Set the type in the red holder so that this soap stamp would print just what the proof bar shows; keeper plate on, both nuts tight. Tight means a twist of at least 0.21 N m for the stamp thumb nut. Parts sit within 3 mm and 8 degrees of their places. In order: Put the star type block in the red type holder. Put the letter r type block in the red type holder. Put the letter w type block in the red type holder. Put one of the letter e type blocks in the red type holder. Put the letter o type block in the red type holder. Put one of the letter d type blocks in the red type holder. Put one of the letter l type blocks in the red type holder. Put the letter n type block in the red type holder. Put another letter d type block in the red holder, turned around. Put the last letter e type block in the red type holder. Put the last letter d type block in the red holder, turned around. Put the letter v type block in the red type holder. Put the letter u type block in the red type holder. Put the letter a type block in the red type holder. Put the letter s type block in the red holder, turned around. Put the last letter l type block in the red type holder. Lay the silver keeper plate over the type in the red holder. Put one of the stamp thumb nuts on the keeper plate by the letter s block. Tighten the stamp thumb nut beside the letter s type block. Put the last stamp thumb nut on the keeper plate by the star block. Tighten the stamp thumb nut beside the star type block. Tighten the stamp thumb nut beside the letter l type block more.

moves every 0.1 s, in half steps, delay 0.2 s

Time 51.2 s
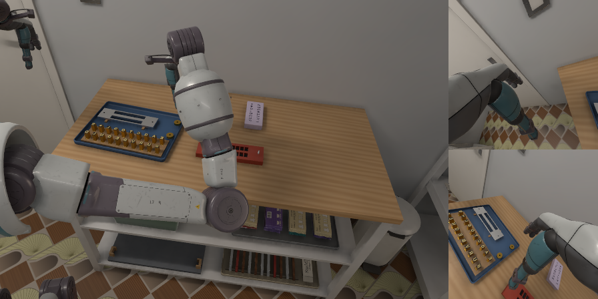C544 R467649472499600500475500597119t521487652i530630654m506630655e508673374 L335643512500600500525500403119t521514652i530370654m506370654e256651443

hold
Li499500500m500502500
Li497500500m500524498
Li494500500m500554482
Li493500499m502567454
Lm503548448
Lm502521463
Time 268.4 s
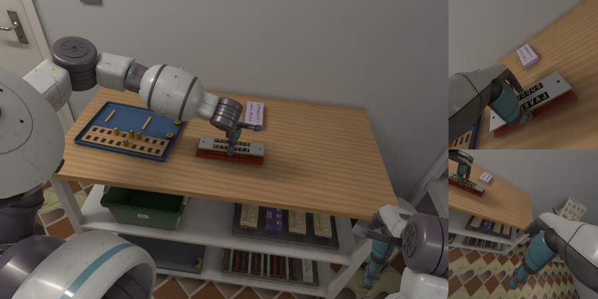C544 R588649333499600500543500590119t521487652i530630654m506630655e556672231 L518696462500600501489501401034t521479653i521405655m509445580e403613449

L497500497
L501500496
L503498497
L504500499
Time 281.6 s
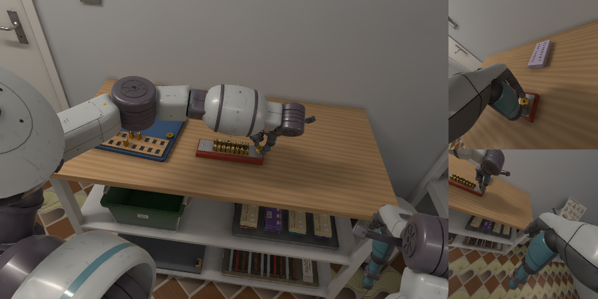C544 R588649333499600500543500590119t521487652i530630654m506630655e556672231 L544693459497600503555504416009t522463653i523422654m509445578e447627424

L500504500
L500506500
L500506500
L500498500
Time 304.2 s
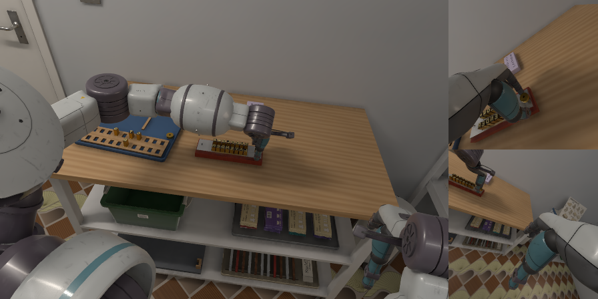C544 R588649333499600500543500590119t521487652i530630654m506630655e556672231 L542696455500600500489500401023t521470653i522409655m509445593e424635441

L529508558i502514498e521498488
L492502562i500503499e490498508
L463500528i499496500e461500522
L450498509i499493501
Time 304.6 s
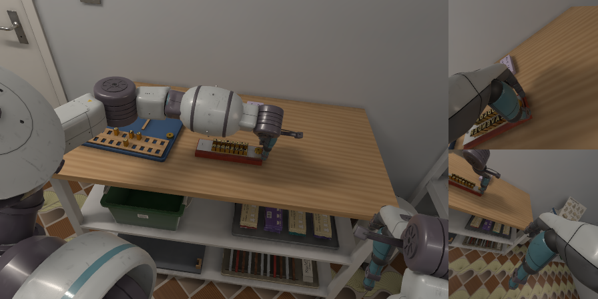C544 R588649333499600500543500590119t521487652i530630654m506630655e556672231 L549697459499600500489500401017t521470653i524420654m509445593e430635437

L448500510
L455500480
L464500441t477501500e477498512
L486500443t472503500
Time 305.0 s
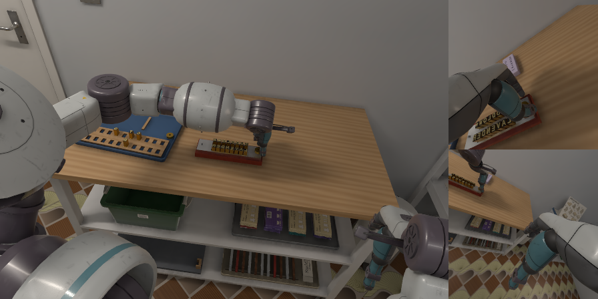C544 R588649333499600500543500590119t521487652i530630654m506630655e556672231 L543697462501600500489500401019t540469653i523415655m509445593e423636441

L507504478t469505499
L520504495t496501499i500513498
Lt505500501i501514498
L506502494i502515498
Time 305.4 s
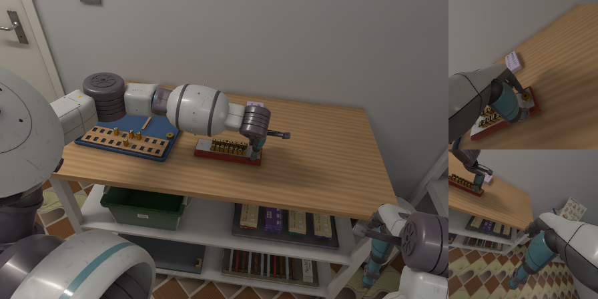C544 R587649334499600500543500590119t521487652i530630654m506630655e556672231 L540696455501600500490500401025t516470653i522403656m509445593e421635442

Lt504500501i502517498
Li502519497
L506502492t501500500i503520497
L521502482i503522496
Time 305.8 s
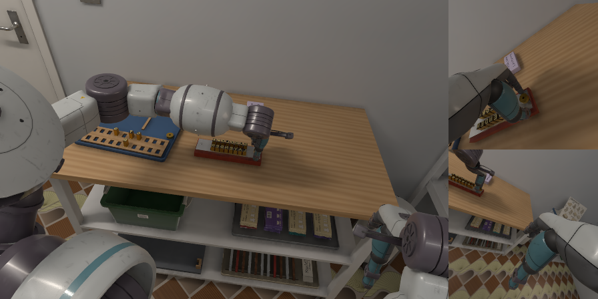C544 R588649333499600500543500590119t521487652i530630654m506630655e556672231 L541696455500600500489500401025t520470653i521405656m509445593e423635441

L538504476i503523496
L539504509i503524495
L526504548i504526495e518498490
L494504549i503524495e486496507
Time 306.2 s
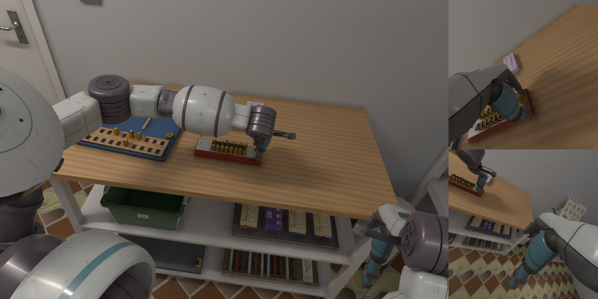C544 R587649334499600500543500590119t521487652i530630654m506630655e556672231 L544696455500600501490501401025t521470653i521405656m509445593e426636439

L467500522t501494499i502514496e465496521
L450500515t500488498i498490502
L449502518t497487498i497484504
L461502484t497485498i497483504
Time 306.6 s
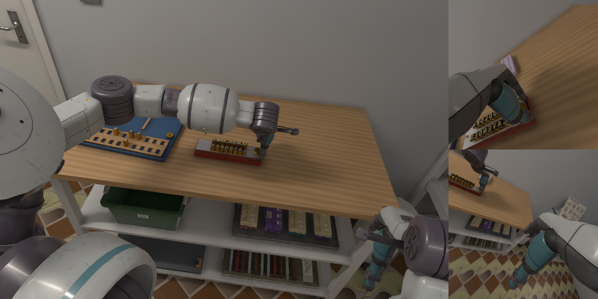C544 R588649332499600500543500590119t521487652i530630654m506630655e556672231 L546697460500600499488499401020t524479654i525432650m509446593e426635439

L477504442t497482497e486500507
L503502444t497485497i499497500
L524504472t499499500i500505499
L525504493t500506502i502515499
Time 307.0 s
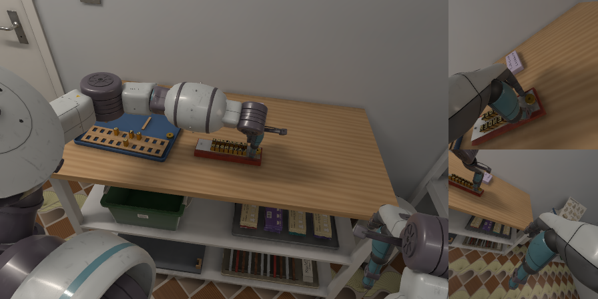C544 R588649333499600500543500590119t521487652i530630654m506630655e556672231 L537696457501600500489500401020t521467653i522408655m509445593e419636443

Lt501507502i502518499
Li503519498
Li503521497
L507504489i503522497
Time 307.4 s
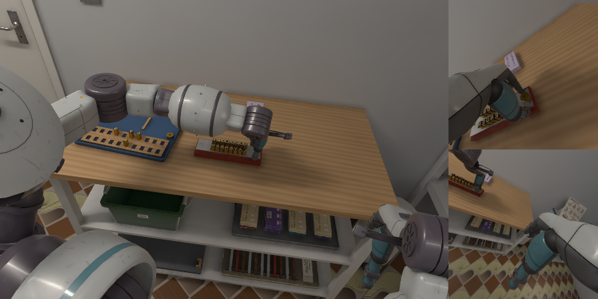C544 R588649333499600500543500590119t521487652i530630654m506630655e556672231 L540696455500600500489500401024t521468653i521402656m509445593e422635441

L526504482i503524496
L545504478i504525496
L546506511i504527495e537500478
L531506551i504529494e521498488
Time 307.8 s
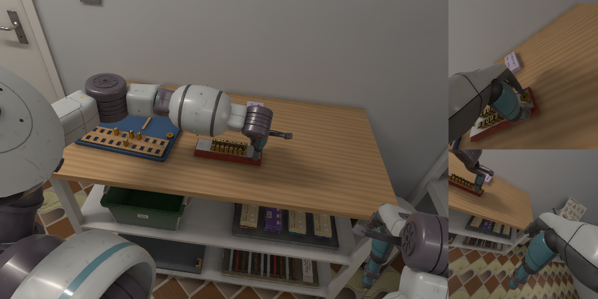C544 R587649334499600500543500590119t521487652i530630654m506630655e556672231 L541696455500600501490501401024t521470654i521404656m509445593e423636441

L496504550i504526494
L466500523i502512496
L450500515t501488498i498488503
L447502517t497487498i497482505
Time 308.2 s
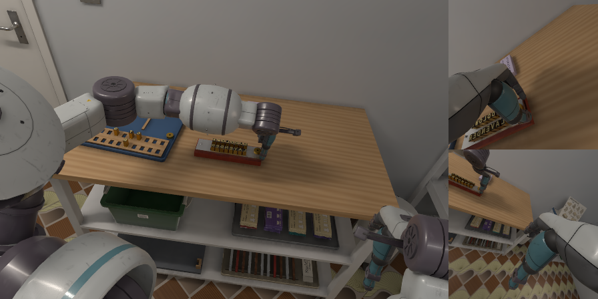C544 R588649332499600500543500590119t521487652i530630654m506630655e556672231 L548697460499600499488499401021t521480655i525430651m509446593e428635438

L461504484t496485497i497484504e466498518
L477506442t496483497i499491502e486498507
L504504446t497486497e511498494
L522506473t499499500i500505499
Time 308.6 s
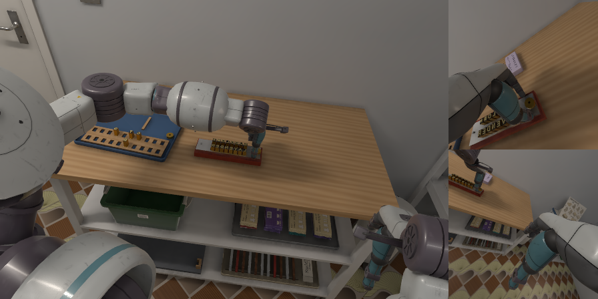C544 R588649333499600500543500590119t521487652i530630654m506630655e556672231 L538697460500600499489499401024t523476654i523416655m509445593e419636443

L525504491t500505501i501514498
Lt501507502i502517498
L506504494i503519498
Li503521498
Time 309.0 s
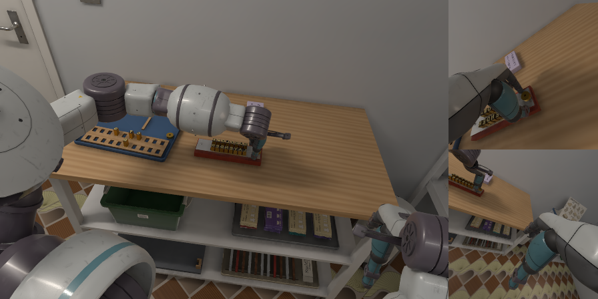C544 R588649333499600500543500590119t521487652i530630654m506630655e556672231 L540696455500600500489500401022t520466652i521402656m509445593e422635442

Li503523497
Li503524496
L506504494t500505500i503519496
L510502503t500509500i502516496
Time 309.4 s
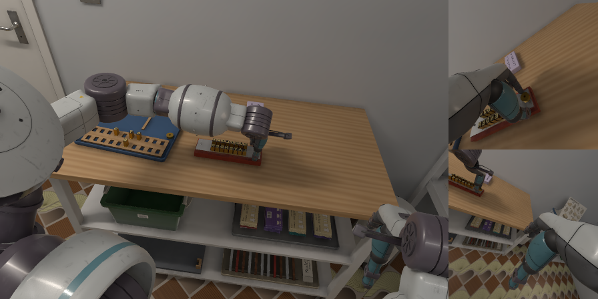C544 R588649333499600500543500590119t521487652i530630654m506630655e556672231 L540696455500600501489501401025t521470653i521404656m509445593e422635441

L512494509t500512500i502511497
L510478505t500511500i501505498
L502462499i501501499
L489456504i499489502
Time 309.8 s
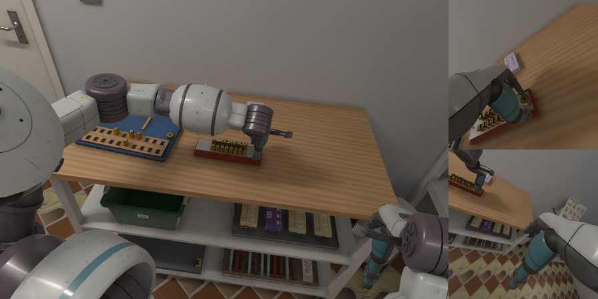C544 R588649333499600500543500590119t521487652i530630654m506630655e556672231 L541696457500600500489500401030t521478653i522410654m509445593e423635441

L469462509i498487502e472476516
L441476519500500500500e444480528
L417486523i499495500e420488537
L397492528500500500500i500498500e399496540
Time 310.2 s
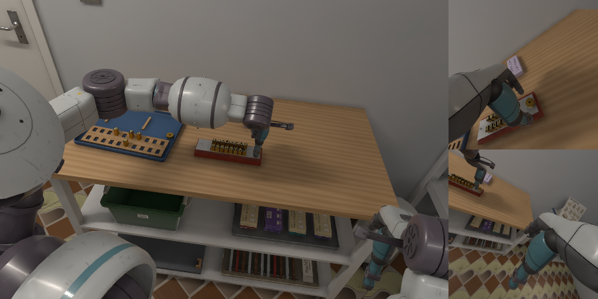C544 R588649333499600500543500590119t521487652i530630654m506630655e556672231 L540688457500600500489500401040t521485653i522404655m509445593e421632442

L389498528500498500500e396498537
L388500531e390498532
L390502530501500502500e389500527
L390502530501500502500e393500521
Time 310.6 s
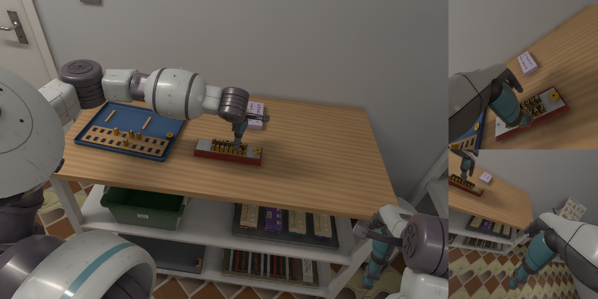C544 R588649333499600500543500590119t521487652i530630654m506630655e556672231 L520686463501600501489501401043t521486653i521399655m509445593e402630450

L387502529501498502500e389500516
L387502529501498502500e391500511
L388500531e389498505
L390502530501500502500e386498500
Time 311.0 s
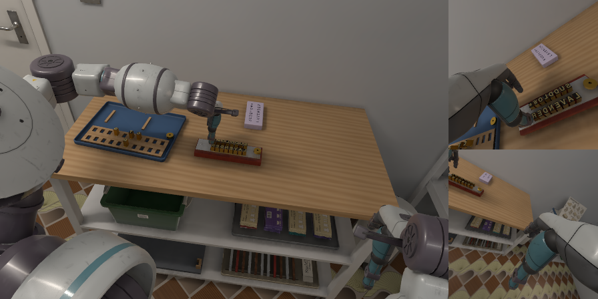C544 R588649333499600500543500590119t521487652i530630654m506630655e556672231 L498687469501600502489502401043t521486653i521399655m509445593e379630455

L390504530500498500500e390500494
L392510530500498500500e392504489
L401520526e402508486
L424532520501500502500e428514487
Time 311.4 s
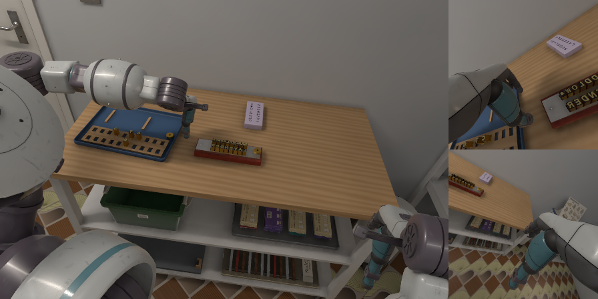C544 R588649333499600500543500590119t521487652i530630654m506630655e556672231 L475687475501600503490503401043t521486653i521399655m509445593e356630455

L453538512e454516491
L479536505e483518495
L494526502e493512498
Le500506500
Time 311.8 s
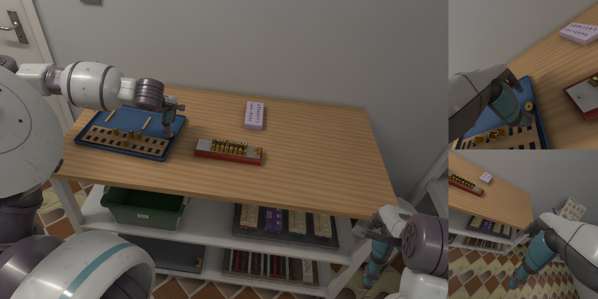C544 R587649333499600500543500590119t521487652i530630654m506630655e556672231 L459692480500600504490504401043t521486653i521399655m509445593e340632453

hold
hold
hold
L501498491497500499500
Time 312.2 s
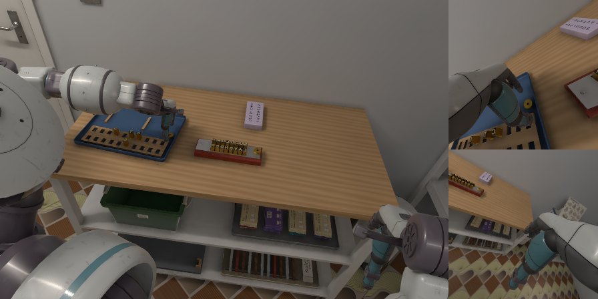C544 R588649333499600500543500590119t521487652i530630654m506630655e556672231 L458696480500600504490504401043t521486653i521399655m509445593e339634453

L501496478494500500500
L500494464490500501500
L500494453484500502500
L499496449480500503500e503496501
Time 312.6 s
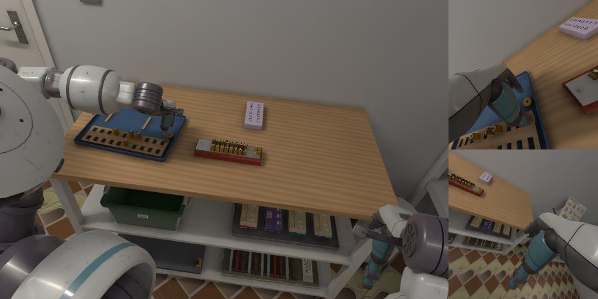C544 R588649333499600500543500590119t521487652i530630654m506630655e556672231 L458695477500600501490501400043t521486653i521399655m509445593e339634453

L500498453482500502500e503496501
L501504466485500501500e504498501
L501510478490500501500
L499510492
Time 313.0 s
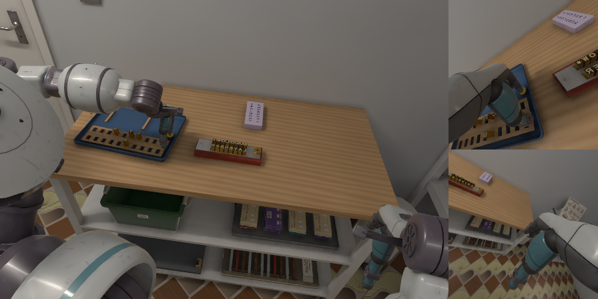C544 R588649333499600500543500590119t521487652i530630654m506630655e556672231 L458694467499599489490489401043t521486653i521399655m509445593e340633453

hold
hold
hold
L500502500
L500504500
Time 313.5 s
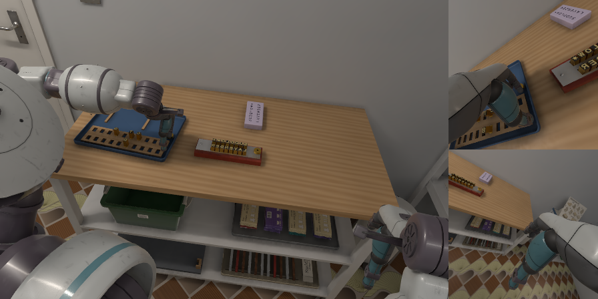C544 R588649333499600500543500590119t521487652i530630654m506630655e556672231 L458696465498599486490486401043t521486653i521399655m509445593e340634453

L500508500
L500508500
L500508500
L500506500
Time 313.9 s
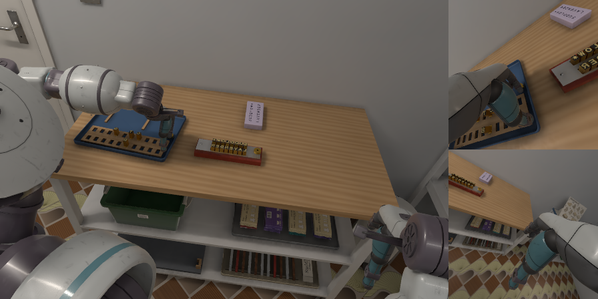C544 R588649333499600500543500590119t521487652i530630654m506630655e556672231 L458697465498599486490486401043t521486653i521399655m509445593e340634453

L500506500
L500506500
hold
L500502500
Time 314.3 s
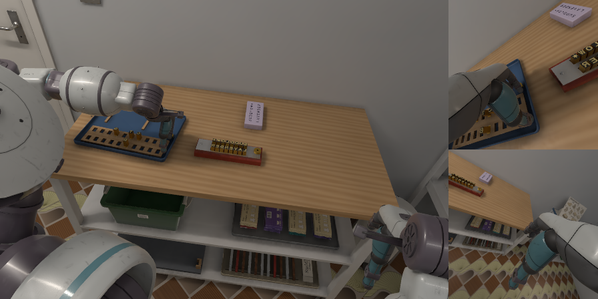C544 R588649333499600500543500590119t521487652i530630654m506630655e556672231 L458698465498599486490486401043t521486653i521399655m509445593e340635453

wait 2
L499502504
L500502511
L498502513
L498500513
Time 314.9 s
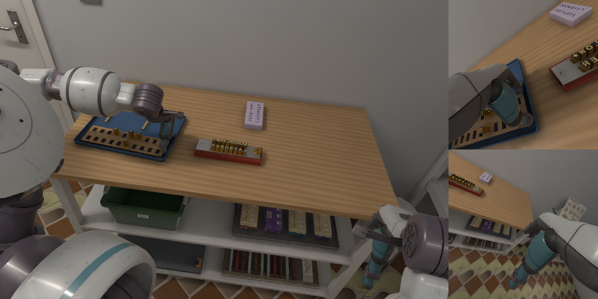C544 R588649333499600500543500590119t521487652i530630654m506630655e556672231 L458699465498599486490486401043t521486653i521399655m509445593e340635453

L498500513
L498500513i500498500
L498502513i500499500
L500500511
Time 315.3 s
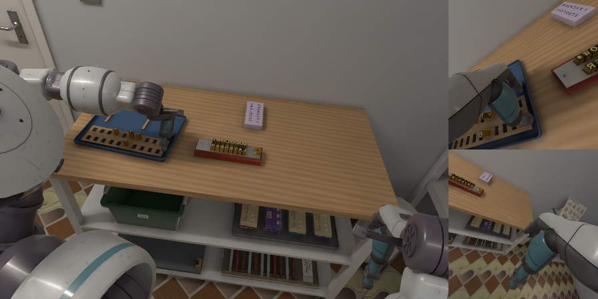C544 R588649333499600500543500590119t521487652i530630654m506630655e556672231 L458699468498599486490486401042t521486653i521400655m509445593e340636453

L499492504
L501486496
hold
hold
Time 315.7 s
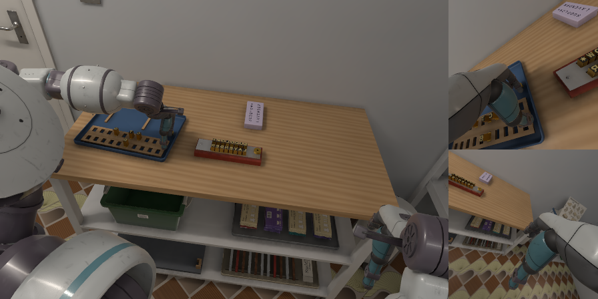C544 R588649333499600500543500590119t521487652i530630654m506630655e556672231 L458698470498599486490486401043t521486653i521399655m509445593e340636453

L500500500
hold
L501498502t500498500i500502500
L500496506t500495500i500505500
L501494515t500491500i500508500e498490501
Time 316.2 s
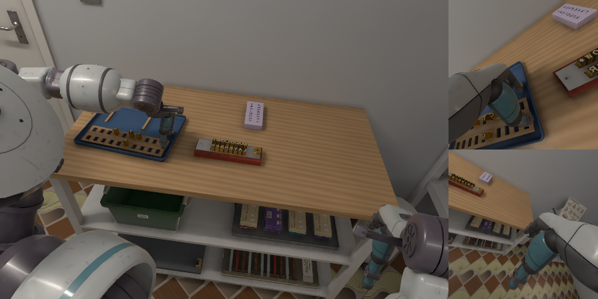C544 R588649333499600500543500590119t521487652i530630654m506630655e556672231 L458697469498599486490486401043t521486653i521399655m509445593e340635453

L499496526504500499500t500489500i501510500e500490500
L498498537510500499500t500490500i501505500
L498500543516500498500t500497500i501506500
L500500547520500497500t500497500i500504500
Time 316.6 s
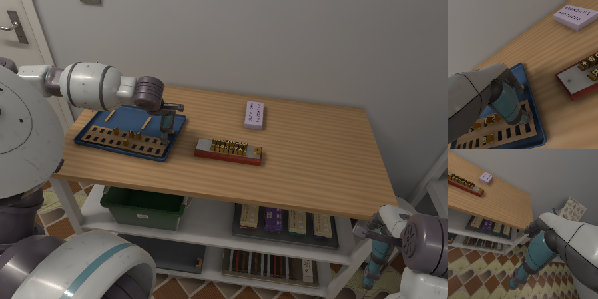C544 R588649333499600500543500590119t521487652i530630654m506630655e556672231 L458696472499599487491487401031t521478654i521407655m509445593e339634453

L501500544520500497500t500499499
L501500538516500498500t501494499i501506499m500500497
L501500527510500499500t500501500i500501500m499500500
L500500517506500500500t500498500i500503500m500500499e500494500
